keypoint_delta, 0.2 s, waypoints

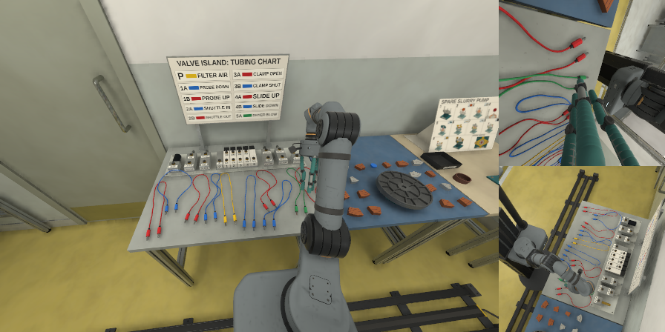R 246 551 438, -5 82 -57, 82 -30 -50, 28. Base. Head -5 44. Camera 631, 0 69 72, 100 0 0

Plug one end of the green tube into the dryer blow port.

R499529488495476466496471472
